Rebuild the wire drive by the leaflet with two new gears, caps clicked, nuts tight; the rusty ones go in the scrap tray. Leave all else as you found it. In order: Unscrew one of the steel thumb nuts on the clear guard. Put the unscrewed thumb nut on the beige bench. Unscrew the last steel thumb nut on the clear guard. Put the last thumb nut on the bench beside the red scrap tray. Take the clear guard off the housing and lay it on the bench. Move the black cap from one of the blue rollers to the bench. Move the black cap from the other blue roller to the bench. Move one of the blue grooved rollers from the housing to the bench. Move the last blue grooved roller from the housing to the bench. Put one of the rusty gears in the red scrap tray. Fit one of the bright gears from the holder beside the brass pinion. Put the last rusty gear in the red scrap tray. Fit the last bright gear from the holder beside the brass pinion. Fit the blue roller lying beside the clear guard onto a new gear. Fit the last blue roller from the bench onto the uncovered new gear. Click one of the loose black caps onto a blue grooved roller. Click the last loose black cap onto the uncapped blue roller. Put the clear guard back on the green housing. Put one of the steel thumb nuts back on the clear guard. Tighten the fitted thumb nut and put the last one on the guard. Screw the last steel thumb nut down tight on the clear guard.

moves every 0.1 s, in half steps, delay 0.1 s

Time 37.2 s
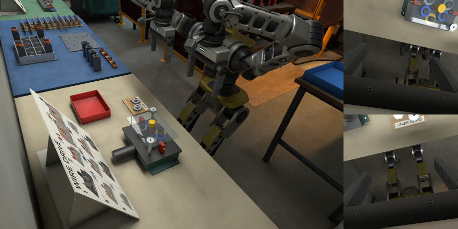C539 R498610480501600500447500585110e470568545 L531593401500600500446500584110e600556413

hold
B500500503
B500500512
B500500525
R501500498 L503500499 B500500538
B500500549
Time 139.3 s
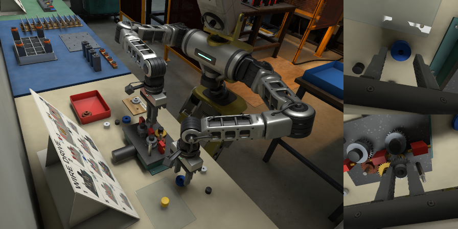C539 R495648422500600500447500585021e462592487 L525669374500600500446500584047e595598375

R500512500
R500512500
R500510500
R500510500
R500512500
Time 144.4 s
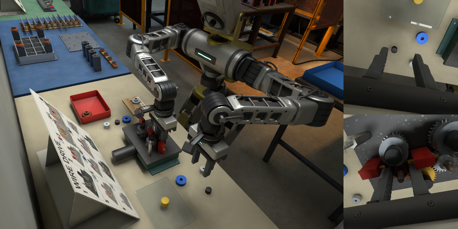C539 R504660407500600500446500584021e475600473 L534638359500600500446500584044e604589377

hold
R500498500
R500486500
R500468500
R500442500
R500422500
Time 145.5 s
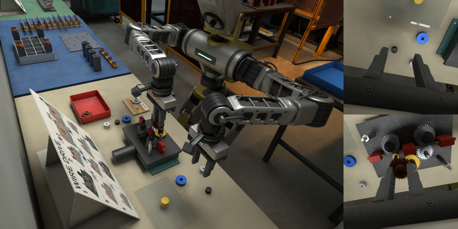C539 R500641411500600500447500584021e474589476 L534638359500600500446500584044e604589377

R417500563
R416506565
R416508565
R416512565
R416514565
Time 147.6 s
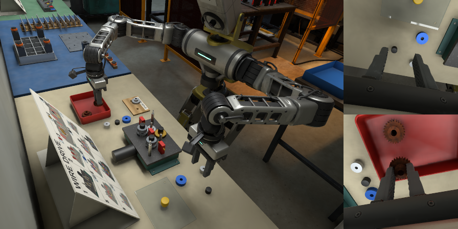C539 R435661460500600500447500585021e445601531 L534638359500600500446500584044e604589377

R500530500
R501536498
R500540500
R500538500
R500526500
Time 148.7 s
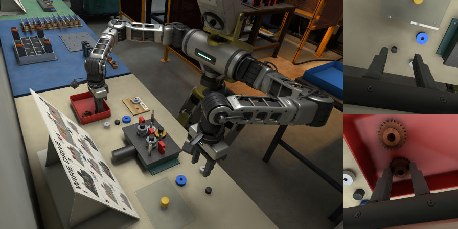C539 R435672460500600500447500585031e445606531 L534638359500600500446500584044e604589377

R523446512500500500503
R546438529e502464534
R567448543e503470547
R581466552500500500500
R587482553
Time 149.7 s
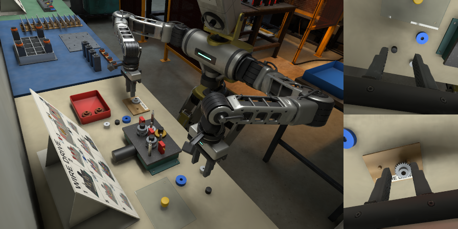C539 R469661481500600500446500584034e447601549 L534638359500600500446500584044e604589377

R520532513
R505520503
hold
hold
hold
R498508499
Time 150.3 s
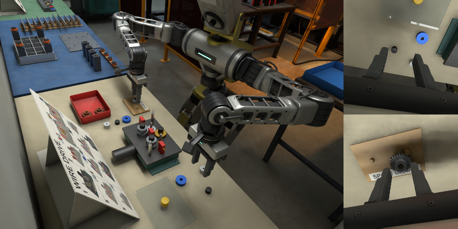C539 R474666484500600500447500584034e447603550 L534638359500600500446500584044e604589377

R497516498
R498520499
R498520499
R500514500
R500506500
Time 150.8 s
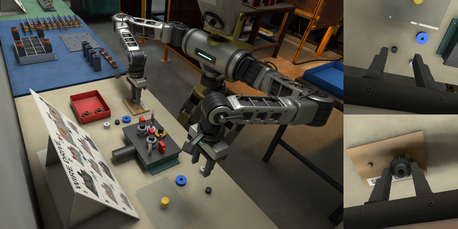C539 R473671483500600500447500585034e447604550 L534638359500600500446500584044e604589377

hold
hold
R500500500500500500466
hold
hold
hold
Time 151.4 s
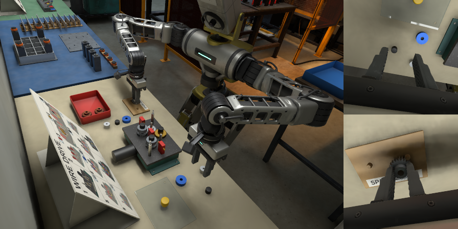C539 R473671483500600500447500584021e447605550 L534638359500600500446500584044e604589377

R500492500
R500476500
R503456492
R507442481
R517436459
R529436433
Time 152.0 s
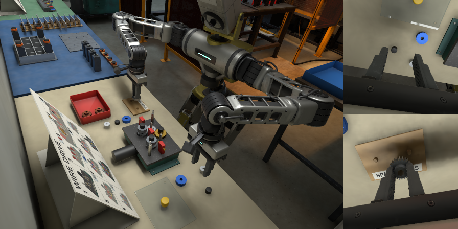C539 R474663482500600500447500584021e447602548 L534638359500600500446500584044e604589377

R536442414e497462394
R539450406e505462387
R540454404e514466393
R541460403
R542464401
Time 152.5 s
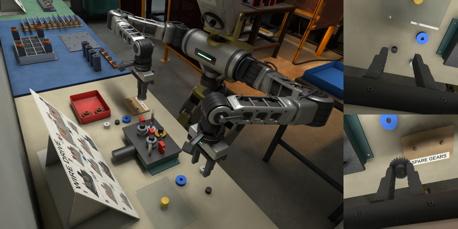C539 R483648460500600501446499584021e447592522 L534638359500600500446500584044e604589377

R540468400
R541470398
R542474396
R542482396
R542490396
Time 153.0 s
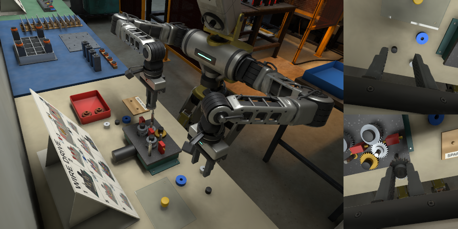C539 R494640433500600501447499584021e458588495 L534638359500600500446500584044e604589377

R539504402
R535524411
R523538434
R510544466
R500536488
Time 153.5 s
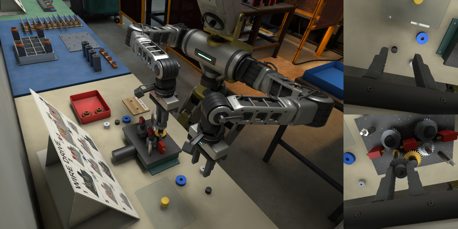C539 R504643409500600501447499585021e476591474 L534638359500600500446500584044e604589377

hold
R500504500
hold
hold
R500502500
R500506500
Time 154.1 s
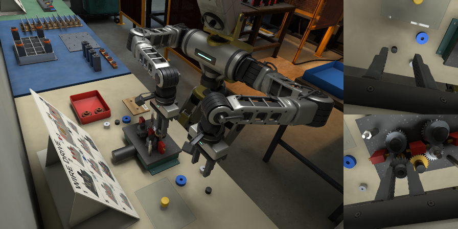C539 R505647407500600500446500584021e476593473 L534638359500600500446500584044e604589377

R500508500
R500510500
R500512500
R500512500
R500510500
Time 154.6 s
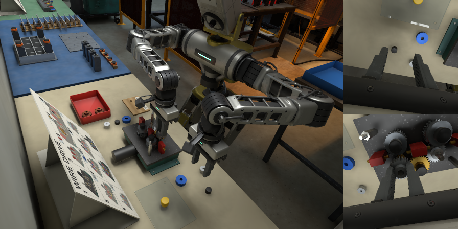C539 R504650407500600500447500585021e476594473 L534638359500600500446500584044e604589377

R502510501
R502510501
R500512500
R500512500
R500512500
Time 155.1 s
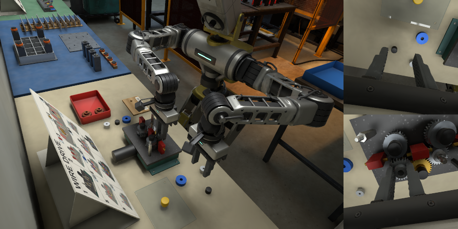C539 R504653407500600500446500584021e476596473 L534638359500600500446500584044e604589377

R500510500
R500510500
R500510500
R500512500
R500512500
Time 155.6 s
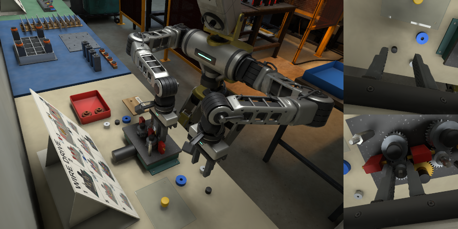C539 R504656407500600500446500584021e476598473 L534638359500600500446500584044e604589377

R500510500
R500510500
R500510500
R500510500
R502506501
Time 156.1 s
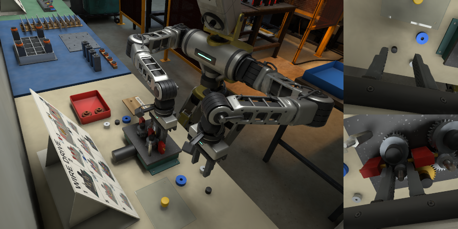C539 R504659407500600500446500584021e475599473 L534638359500600500446500584044e604589377

hold
R500500500
hold
R500500500500500500510
hold
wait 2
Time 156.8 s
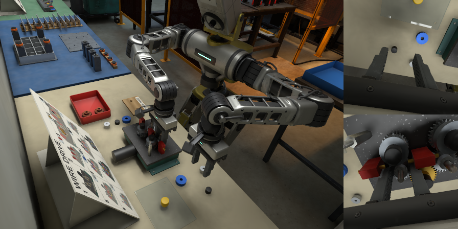C539 R505660407500600500446500584031e475600473 L534638359500600500446500584044e604589377

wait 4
R500496500 L498504503
R500470500 L487526520
R500442500500500500516e503464502 L475552539500500500503
R497434505 L469572549
R490440512 L468584551
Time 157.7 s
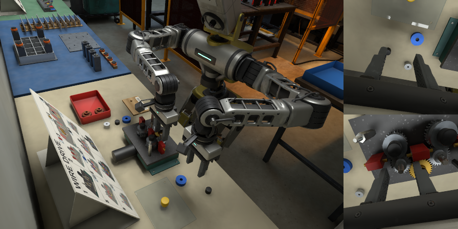C539 R504652407500600500447500584047e476596473 L530645365500600500446500584047e602591376

R469458534 L472592544e468520494
R450474556 L477590535e470520495
R439492570 L486572522
R434504574 L496552510
R433516576 L500526500
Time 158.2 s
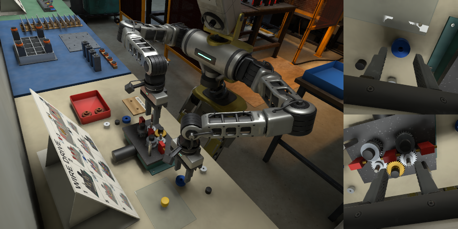C539 R493644420500600499446500584047e465590484 L525667374500600500446500584047e595596375

R433524576 L500508500
R437530573
R439536570
R441546567
R443554563e474520571
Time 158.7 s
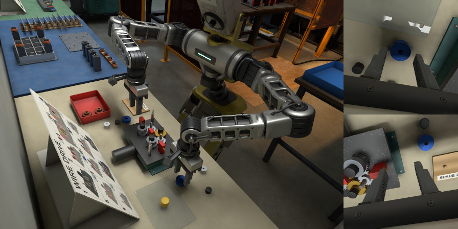C539 R476652440500600500446500584047e451594505 L525669374500600500446500584047e595598375

R454564554
R465570540
R482562521
R493542507
R497522501
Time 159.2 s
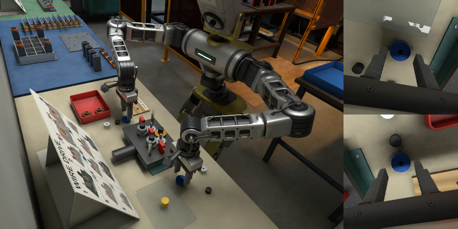C539 R467668450500600500446500584047e447601519 L525669374500600500446500584047e595598375

hold
hold
hold
L500508500
L500518500
L501526498501500498500
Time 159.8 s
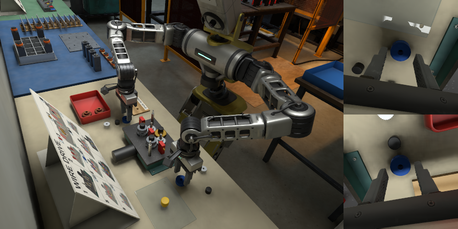C539 R467670450500600500446500584047e446603518 L525670374500600500446500584047e595598375

L500526500
L500518500
L500508500
hold
hold
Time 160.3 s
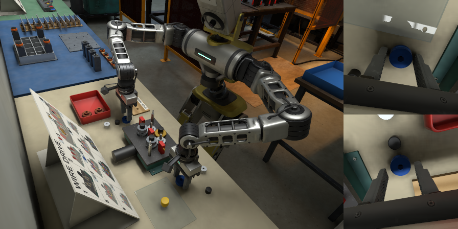C539 R467670450500600500446500584047e446603518 L525675374501600500446500584047e593600374

L500500500500500500460
L500500500500500500460
L500500500500500500460
L500500500500500500490
L500498500500500500490
L500488500500500500490
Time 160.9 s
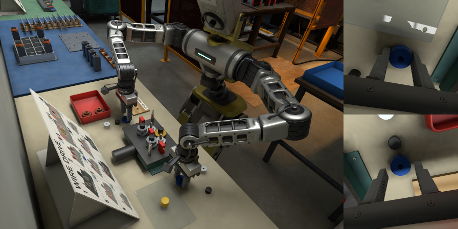C539 R467670450500600500446500584047e446603518 L525675374501600500446500584037e593600374

L499472502
L492446512
L485426524e495466504
L475420539e482462505
L467426555500500500500e472464506
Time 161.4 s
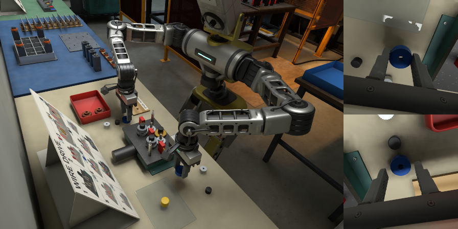C539 R467670450500600500446500584047e446603518 L522662377500600500446500584037e594596375

L460436567e460466507
L457444572e449470510
L453454577e444468514
L452464579
L455478574
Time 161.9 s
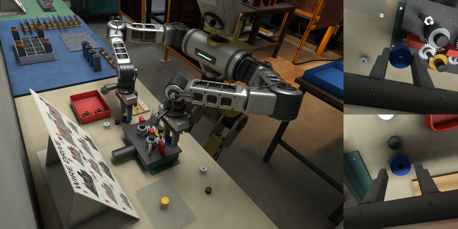C539 R467670450500600500446500584047e446603518 L511647396500600500446500584037e582587377

L463496562
L476514537
L490522515
L498518503
hold
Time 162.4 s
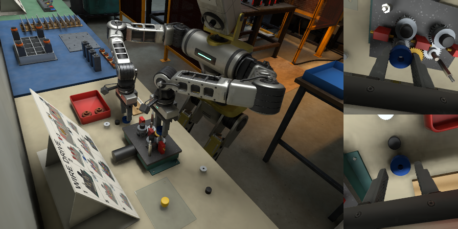C539 R467670450500600500446500584047e446603518 L504648407500600500446500584037e571585380

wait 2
L500500500
L500504500
L502508501
L502512501
L500512500
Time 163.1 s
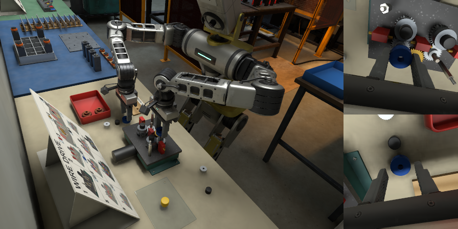C539 R467670450500600500446500584047e446603518 L504650407500600500446500584037e571586380

L500512500
L500510500
L500510500
L500510500
L500512500
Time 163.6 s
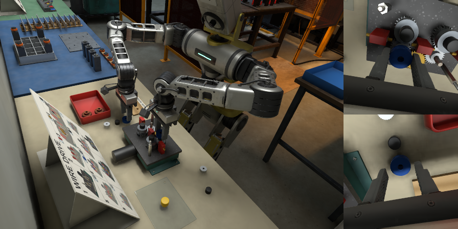C539 R467670450500600500446500584047e446603518 L504653407500600500446500584037e570588380

L500512500
L500512500
L500510500
L500508500
L500504500
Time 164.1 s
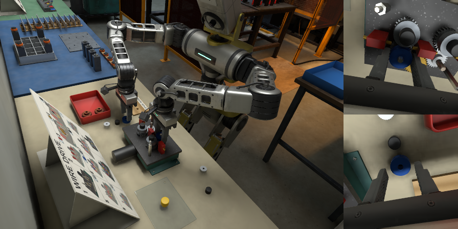C539 R467670450500600500446500584047e446603518 L504656407500600500446500584037e570589380

hold
hold
R500508500
R498518499
R498526499
R498526499
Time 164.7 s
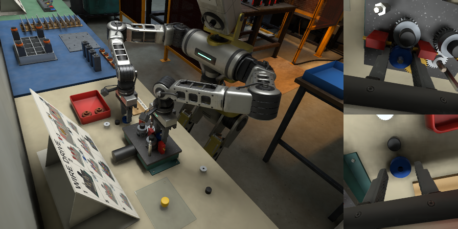C539 R466672450500600500447500584047e446604518 L504657407500600500446500584037e570589380

R500520500
hold
hold
R500500500500500500460 L500502500500500500510
R500500500500500500460 L500502500500500500507
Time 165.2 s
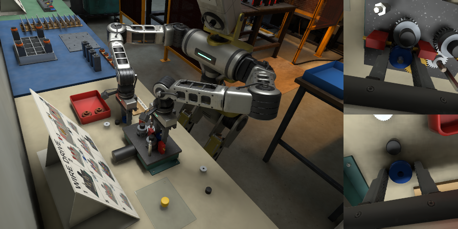C539 R466675450500600500446500584047e447606518 L504657407500600500446500584039e570589380

R500500500500500500460
R500500500500500500490
R500498500500500500490 L500496500
R501486498500500500490 L500476500
R502470497 L502454497500500500490e510474504
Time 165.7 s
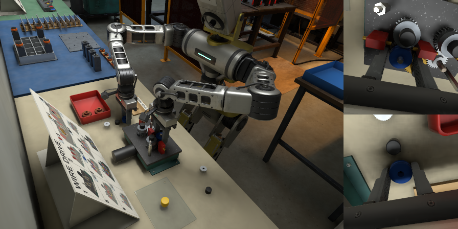C539 R466675450500600500446500584037e447606518 L504656407500600500446500584044e570589380

R511446490 L517458485
R522428481 L534476469
R536420466 L559498441
R549426453 L570510431
R556436446 L577518428e592518485
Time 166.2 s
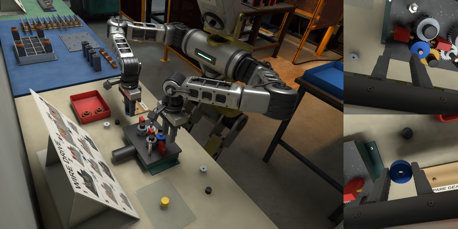C539 R472659445500600500446500584037e448599514 L513649399500600501446499584034e579587378

R562444440 L577524428e591518491
R567454436 L575526427
R568464434 L576530430
R562480440 L575536431
R553494451e540490445 L572538432
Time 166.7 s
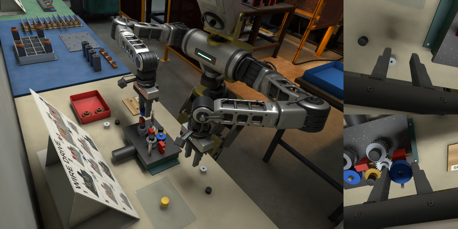C539 R489646428500600501446500584037e457592495 L533657379500600501446499584034e603593376

R532512468 L565542435
R513524487 L557544444
R502520497 L536542466
R500506500 L516534486
L503520495
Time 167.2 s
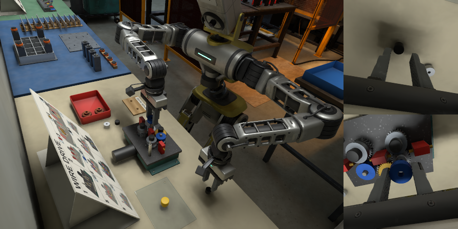C539 R495649422500600500446500584037e462593487 L548668366500600501446500584034e617600379

hold
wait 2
R500502500
R500506500
R499508502
R499510502
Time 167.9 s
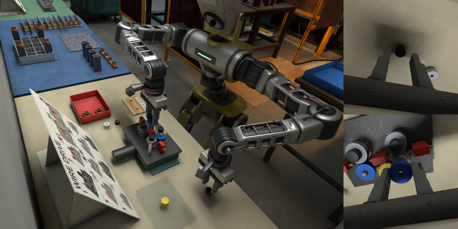C539 R495650422500600500446500584037e462593487 L548669366500600500446500584034e617601379

R500512500
R500512500
R500510500
R502510501
R502512501
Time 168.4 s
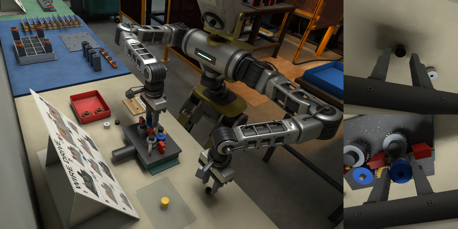C539 R495653422500600500446500584037e462594487 L548669366500600500446500584034e617601379

R502512501
R500512500
R500510500
R500510500
R502508501
